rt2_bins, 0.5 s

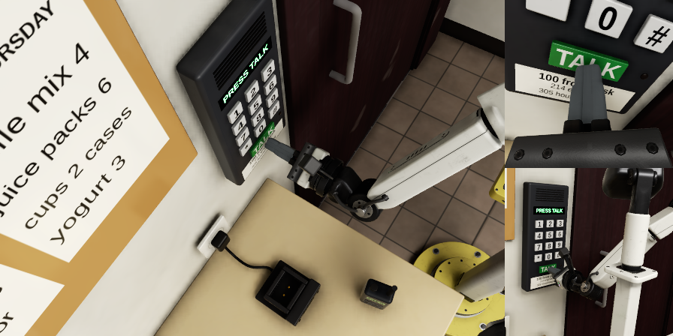R 553 289 294, 100 0 0, 0 -90 44, 0. Camera 306 555 1025, 32 -26 -91, -81 -57 -12

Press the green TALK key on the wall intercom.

0 139 128 128 128 128 128 255
